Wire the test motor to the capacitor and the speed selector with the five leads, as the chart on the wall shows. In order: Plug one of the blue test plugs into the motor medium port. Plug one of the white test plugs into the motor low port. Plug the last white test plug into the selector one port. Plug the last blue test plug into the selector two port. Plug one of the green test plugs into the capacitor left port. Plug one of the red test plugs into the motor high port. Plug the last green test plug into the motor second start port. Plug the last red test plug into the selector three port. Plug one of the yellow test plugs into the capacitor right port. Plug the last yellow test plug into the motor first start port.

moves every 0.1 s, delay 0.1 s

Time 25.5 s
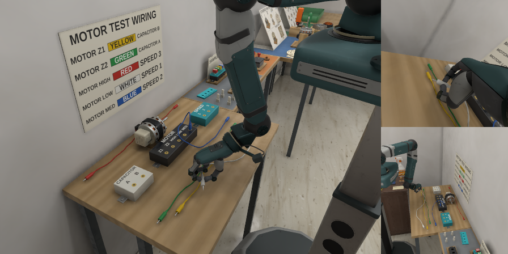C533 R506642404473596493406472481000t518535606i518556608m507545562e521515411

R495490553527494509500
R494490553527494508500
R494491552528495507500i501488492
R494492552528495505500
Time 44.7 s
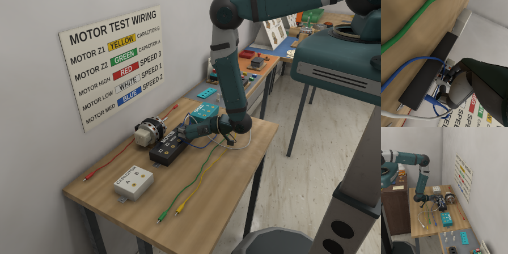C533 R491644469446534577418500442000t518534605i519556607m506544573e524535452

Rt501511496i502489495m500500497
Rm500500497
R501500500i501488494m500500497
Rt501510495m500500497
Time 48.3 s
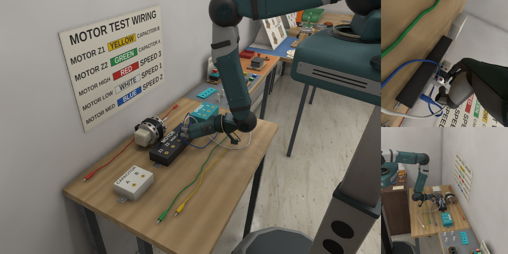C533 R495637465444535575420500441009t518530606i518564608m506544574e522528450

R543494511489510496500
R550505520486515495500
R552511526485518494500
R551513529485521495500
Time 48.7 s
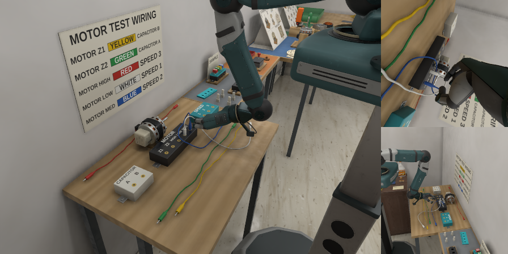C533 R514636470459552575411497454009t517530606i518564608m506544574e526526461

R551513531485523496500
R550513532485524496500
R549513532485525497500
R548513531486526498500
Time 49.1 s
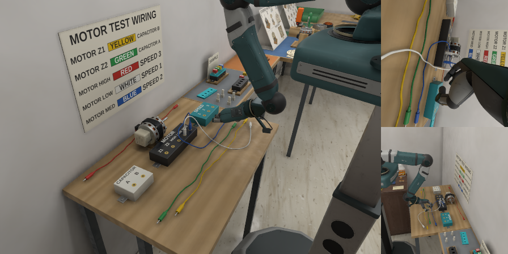C533 R536642483488570570401496487009t517530606i518564608m506544574e536527480

R546514529486526499500
R541513525488524500500
R536511521490521500500
R529510517492517500500
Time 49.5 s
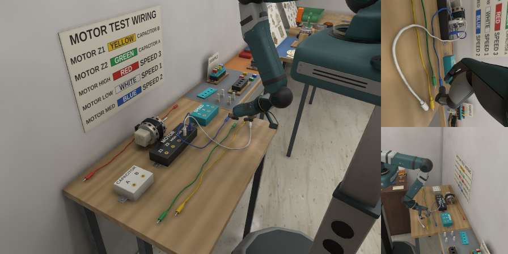C533 R555649493512583555403498524009t517530606i518564608m506544574e551526495

R522508513494513500500
R513504507496508500500
hold
R502500501
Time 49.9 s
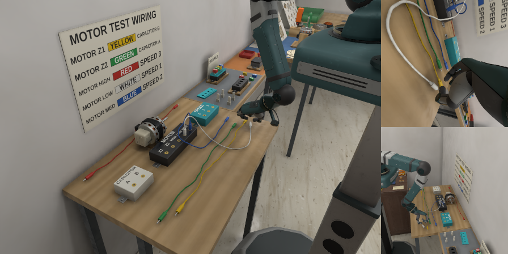C533 R563651497519587546408500540009t517530606i518564608m506544574e557526499

hold
R501502500
R501511500499502501500
R502520501497504501500
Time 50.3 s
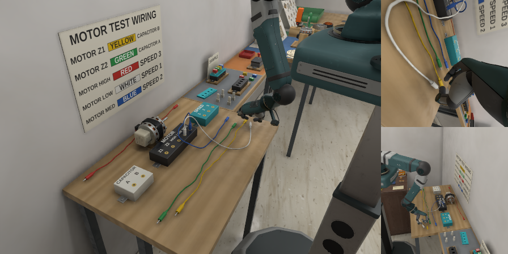C533 R563652497520587545408500540009t517530606i518564608m506544574e558527500

R502521501
R501516500
R500508500
hold
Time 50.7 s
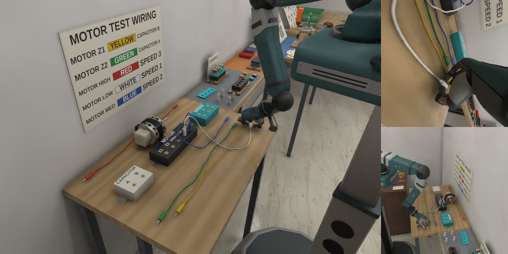C533 R564660497520588543410500543008t517530606i518564607m506544574e559533499

hold
Rt500502500i500498500m500500499
R500501500500500500500t501505499i501496499m500500497
Rt501507498i501494498
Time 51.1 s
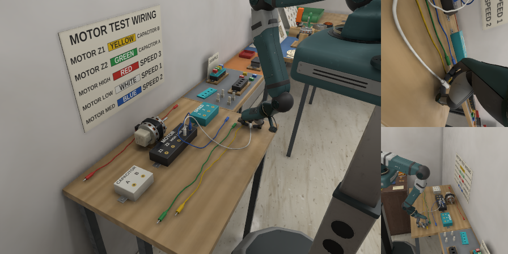C533 R564660497520588543410500543006t517532606i518563607m506544573e559533499

Ri501494498m500500497
Rt501504498m500500497
Rt500503499i500496499m500500497
Rt500503499i501495499m500500497
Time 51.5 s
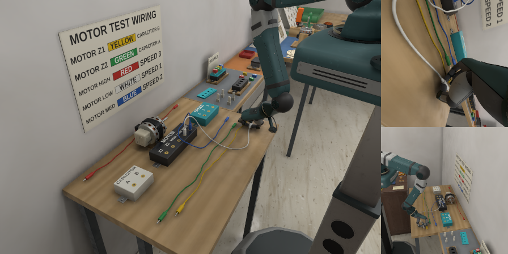C533 R564660497520588543410500543001t518536605i518560606m506544569e559533499

Rt500504499m500500497
Ri501494498m500500497
Rt500505498m500500497
Ri501494498m500500497
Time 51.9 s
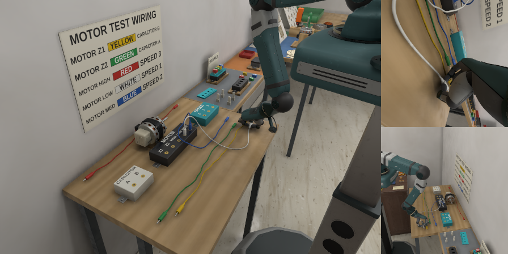C533 R564660497520588543410500543000t518537605i518559607m506544566e559533499

Rm500501498
hold
Rm500501499
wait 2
R500495500t501509496i502490496
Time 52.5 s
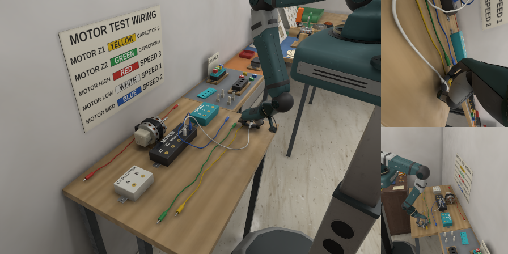C533 R564660497520588543410500543001t518537605i518560607m506545563e559533499

R499487501499501501500t501511495i502489495
R495479502498506506500t501510495i502490495
R490475502497510512500t500506497i501493496
R486476502496514518500t500504498i501495497
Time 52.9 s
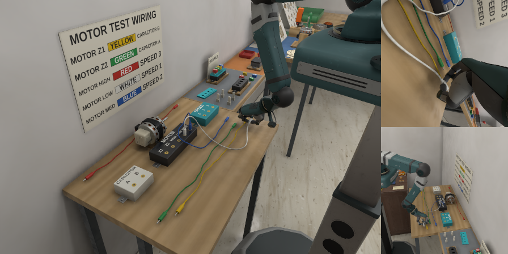C533 R561652498515591539414493550000t518537606i519559608m506545563e558526500

R483480503495516521500t500506497i500493496
R481483503494517523500t500507497i501492496
R481485503493516523500t501509495i502491495
R480487503492515523500t501510495i502490495
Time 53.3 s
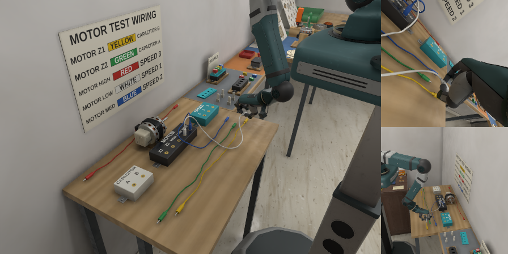C533 R553644498493596528434474571000t518536606i518559608m506545563e555522498

R479488503492515524500t501511494i502489494
R479488503492514525500t501512493i502488493
R478489503491513525500
R478491503491512525500
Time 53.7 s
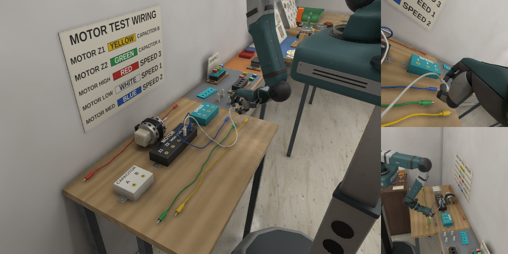C533 R542639499464591520462466586000t518537606i520559608m506545563e552522496

R477492503490511525500
R477493503489510525500
R477494503489509525500
R477495503488508525500
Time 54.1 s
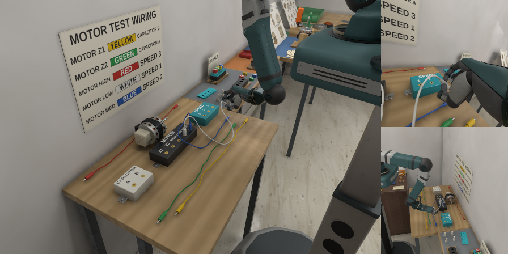C533 R531635500435575514488472595000t517537605i520559608m506545563e549525493

R476496503487508525500
R476498503487507525500
R476501503487506525500
R475506504487505523500t502509496i500489493
